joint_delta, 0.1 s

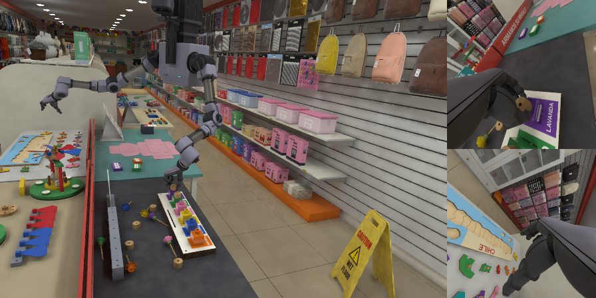R joints 39 38 50 157 69 -154, 542 -698 328, -35 -46 -82, 62 -77 16, 96, tips 15 -12 123, 26 105 124, 5 106 125, -16 106 122, -40 102 103. L joints 6 26 70 63 -77 -94, 389 378 89, 1 1 -100, -23 97 1, 25, tips 16 -27 124, 22 -67 125, 5 -68 125, -12 -43 56, -28 -40 51. Torso joints 696. Base. Camera 1375 1457 745, -76 -59 -28, -63 77 8

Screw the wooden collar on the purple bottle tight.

R500501501501501500500 L625456340391335215485t500479493i499510497m500512496r500500500l500500500 B500500500
